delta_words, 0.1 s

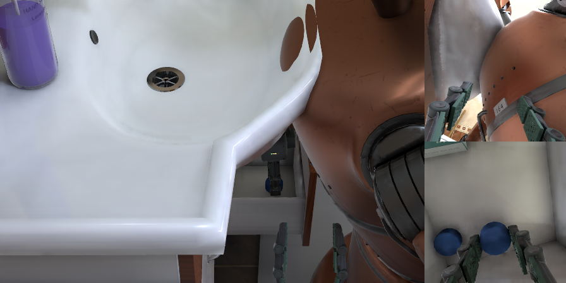R 118 1268 1158, 6 100 5, -3 -5 100, 42. L 131 878 680, 1 -82 57, 100 -4 -7, 70. Camera 1476, -2 70 72, 100 3 0

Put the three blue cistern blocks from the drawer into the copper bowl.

R left 1 up 5 away 2 tipleft 1 close 9 L right 0
